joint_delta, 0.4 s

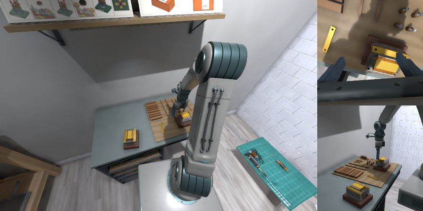R joints 21 24 8 120 -5 36 -37, 476 -98 136, 0 1 -100, 48 -88 0, 106. Torso joints 587. Base. Camera 2 137 748, 67 -11 -73, -17 -99 0

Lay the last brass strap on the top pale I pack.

R485501544550459455411500 B500500500
